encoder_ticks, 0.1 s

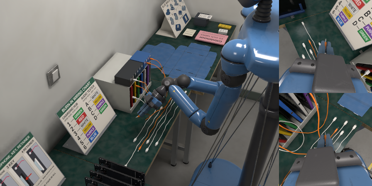R joints -35 0 112 -43 -98 67, 476 -123 119, 50 -47 -73, -69 -73 0, 8. L joints -22 5 111 -48 -97 61, 524 212 167, 46 61 -64, 80 -60 0, 8. Torso joints 677. Base. Camera -48 1467 1395, 33 -71 -62, -91 -41 -1
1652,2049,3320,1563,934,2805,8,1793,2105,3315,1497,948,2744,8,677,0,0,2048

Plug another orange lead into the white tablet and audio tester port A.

1668,2009,3376,1585,1000,2714,0,1731,2095,3365,1502,935,2701,0,677,0,0,2048
